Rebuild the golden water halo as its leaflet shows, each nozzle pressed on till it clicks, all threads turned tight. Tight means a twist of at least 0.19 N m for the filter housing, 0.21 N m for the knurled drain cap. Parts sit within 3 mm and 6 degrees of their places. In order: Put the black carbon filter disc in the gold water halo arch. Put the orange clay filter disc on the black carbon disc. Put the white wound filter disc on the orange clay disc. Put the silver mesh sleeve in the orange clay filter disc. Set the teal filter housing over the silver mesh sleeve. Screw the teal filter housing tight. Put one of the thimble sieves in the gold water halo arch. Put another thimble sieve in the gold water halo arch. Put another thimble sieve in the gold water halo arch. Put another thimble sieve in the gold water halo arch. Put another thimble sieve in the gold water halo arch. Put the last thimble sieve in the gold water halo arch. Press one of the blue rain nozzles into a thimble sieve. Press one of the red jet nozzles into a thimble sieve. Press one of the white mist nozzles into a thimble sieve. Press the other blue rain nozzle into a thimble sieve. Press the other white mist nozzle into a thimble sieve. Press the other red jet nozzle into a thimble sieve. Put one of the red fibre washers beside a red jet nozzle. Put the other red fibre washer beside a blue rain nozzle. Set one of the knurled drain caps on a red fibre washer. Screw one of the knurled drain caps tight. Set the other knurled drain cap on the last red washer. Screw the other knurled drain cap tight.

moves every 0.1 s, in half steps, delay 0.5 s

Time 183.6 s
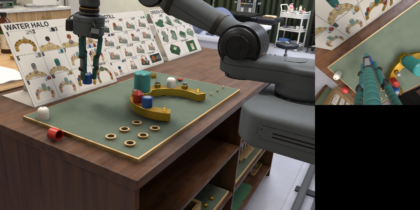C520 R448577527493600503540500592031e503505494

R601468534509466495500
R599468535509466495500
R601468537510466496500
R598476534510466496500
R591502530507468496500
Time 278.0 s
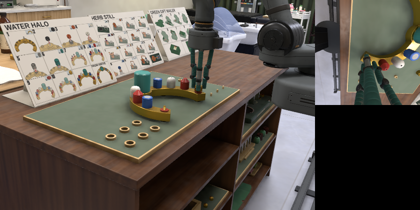C520 R545587540500600499406500467028e574468516

R500500500500608500500
R500500500500610500500
R499500499500610500500
R499500499499610499500
R499500499499610499500
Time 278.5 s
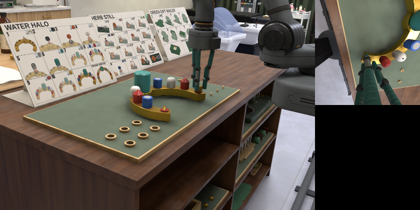C520 R545587540500600499400500500027e574468515

R500500500500610500500
R500500500500608500500e502508490
R500500500500608500500
R500500500500610500500
R500500500500610500500
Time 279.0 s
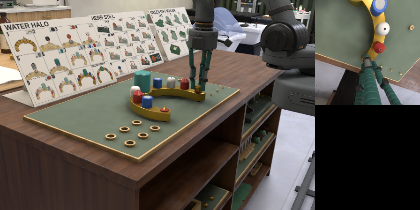C520 R545587540501600499449501586027e574469514

R500500500501608499500
R500500500501608499500
R500500500500610500500
R500500500500610500500
R500500500500610500500
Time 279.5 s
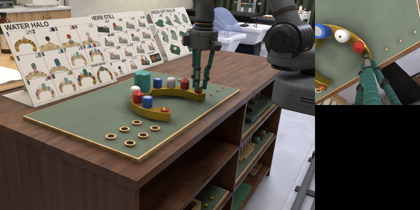C520 R545587540500600499549501587027e574471512

R500500500500610500500
R500500500500608500500
R500500500499608499500
R500500500499610499500e503510494
R500500500500610500500
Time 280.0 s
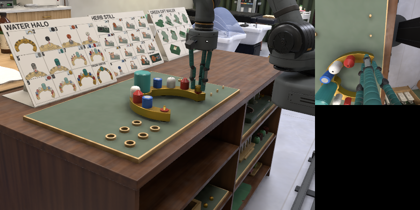C520 R545587540500600499600500502027e574471511

R500500500501608499500
R500500500501608499500
R500500500501610499500
R500500500499610499500
R500500500499608499500
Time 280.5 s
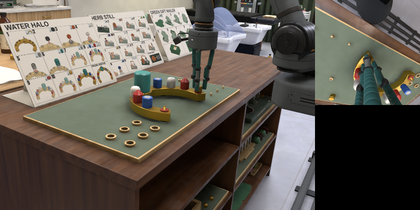C520 R545587540500600498561498421027e575473510

R500500500500584500500
R500500500500540500500
R500500500500510500500
hold
hold
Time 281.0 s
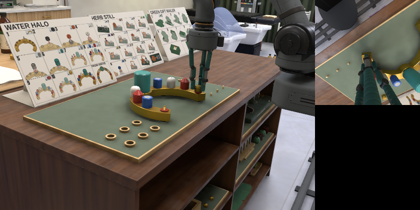C520 R545587540500600499453499412027e575474510

R500500500500500500510
R500500500500500500509
hold
hold
R500500500500474500500
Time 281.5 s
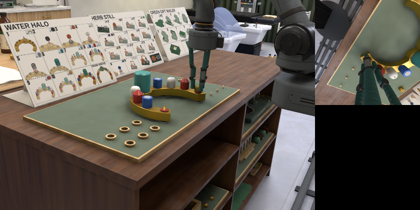C520 R545587540500600499430499428027e575474509

R500500500500430500500
R500500500500402500500
R500500500500394500500
R500500500500390500500e499500501
R500500500500390500500
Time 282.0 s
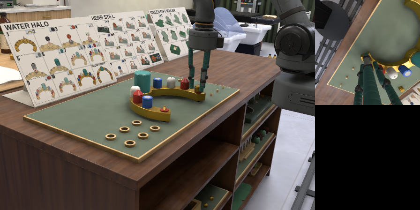C520 R545587540500600499430499429036e575474509

R500498500499392501500
R500500500499392501500
R500500500500390500500
R500500500500390500500
R500500500499392501500
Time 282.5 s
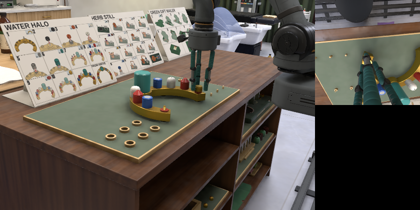C520 R545587540501600499519499402036e575473510

R500500500499392501500e501504499
R499500501500392500500
R501500499500392500500
R500500500500390500500
R499500501499390501500
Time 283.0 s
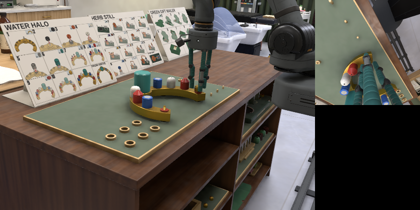C520 R545587540501600499594499467036e574472511

R500500500499392501500
R500500500500392500500
R500500500500392500500
R500500500500390500500
R500500500499390501500
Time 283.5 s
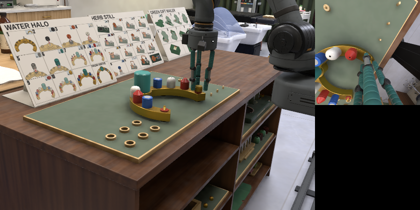C520 R545587540501600499583500556036e574472511

R500502500499392501500
R500502500500392500500
R500500500500392500500
R500498500500392500500
R500500500500390500500e499500501
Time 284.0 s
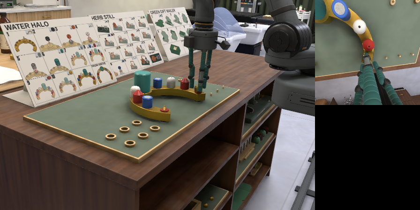C520 R544587540500600499483501599036e574470512

R500500500500390500500
R500500500500392500500
R500500500500416500500
R500500500499460501500
R500500500
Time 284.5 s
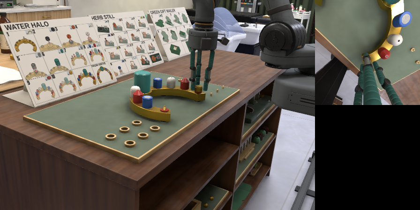C520 R545587540500600499407501536036e574469515

R500500500500500500500
R500500500500500500485
hold
R500500500
hold
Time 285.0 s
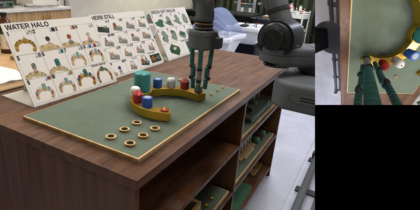C520 R545587540500600499405500467036e574468516

hold
hold
R499500499500524500492
R499500499500566500500
R500500500500596500500
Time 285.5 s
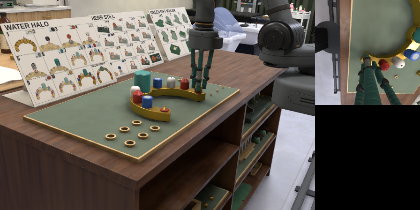C520 R545587540500600499406500467027e574468516

R500500500501604499500
R500500500500604497500
R500500500499604499500
R500500500500604500500
R500500500500604500500e502508490
